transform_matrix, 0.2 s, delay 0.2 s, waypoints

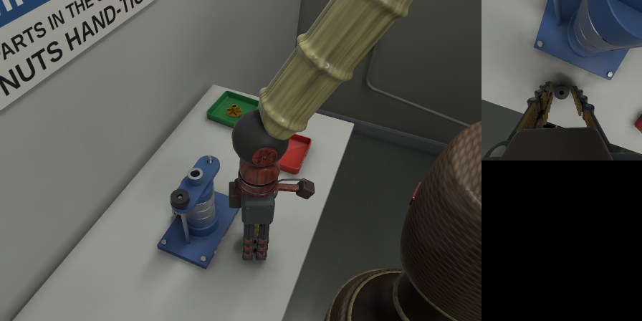R 428 359 24, 0 1 -100, 58 -81 0, 43. Camera 229 692 670, 39 -56 -73, -82 -57 0
matrix: 0.812 0.583 0.002 0.428 0.583 -0.812 0.006 0.359 0.005 -0.004 -1.000 0.024; gripper: 0.043

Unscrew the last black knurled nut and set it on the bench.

matrix: 0.807 0.591 0.003 0.428 0.591 -0.807 0.008 0.358 0.007 -0.005 -1.000 0.065; gripper: 0.044
